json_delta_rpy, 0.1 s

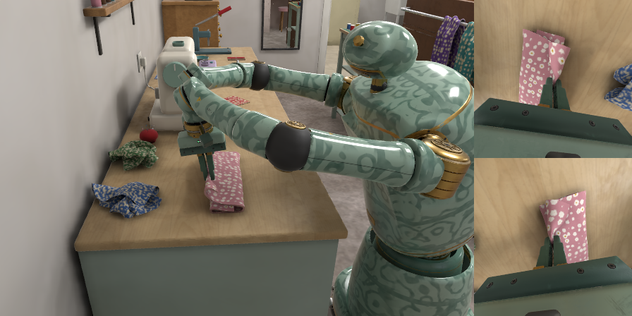R 633 -112 196, -14 0 -99, -99 2 14, 5. L 634 38 197, -14 1 -99, 99 -3 -14, 5. Base. Camera 622 902 686, -6 -89 -46, -100 7 0

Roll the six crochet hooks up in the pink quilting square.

{"right": {"position": {"x": 4.4, "y": -0.6, "z": 2.6}, "rotation": {"roll": -0.2, "pitch": -1.5, "yaw": 0.0}}, "left": {"position": {"x": 4.9, "y": -0.3, "z": 2.6}, "rotation": {"roll": -0.1, "pitch": -1.5, "yaw": 0.0}}}
